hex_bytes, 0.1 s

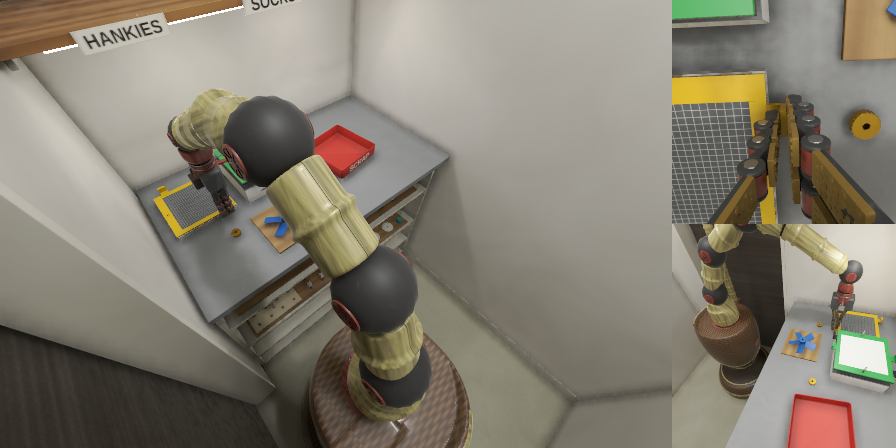R -344 669 557, 0 100 1, 66 1 -76, 5. Base. Camera 1512, 0 80 60, 100 0 0

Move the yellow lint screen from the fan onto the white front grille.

8008008007FB8047FEDB6800800800
